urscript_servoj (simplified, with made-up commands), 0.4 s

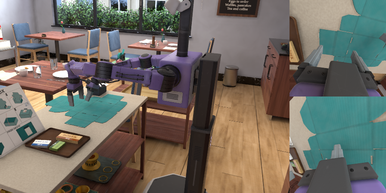R joints 83 6 76 40 -53 -59 45, 698 -12 47, 25 39 -88, 2 -91 -40, 0. L joints 101 29 67 64 -42 -90 58, 632 200 126, 1 -9 -100, 2 -100 9, 94. Torso joints 715. Base. Camera -261 1392 722, 33 -87 -36, -93 -37 3
right: servoj([1.4563, 0.1096, 1.3289, 0.6973, -0.9249, -1.0311, 0.7855])
right: rq_move(255)
left: servoj([1.7675, 0.5111, 1.1651, 1.1187, -0.7359, -1.5778, 1.0155])
left: rq_move(0)
set_torso([0.715])
set_base([0.000, 0.000, 0.0000])

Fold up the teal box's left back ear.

right: servoj([1.3924, 0.0567, 1.3209, 0.5938, -0.9227, -0.9829, 0.7079])
left: servoj([1.7654, 0.5083, 1.1657, 1.1132, -0.7341, -1.5793, 1.0133])
set_base([0.000, 0.000, -0.0001])
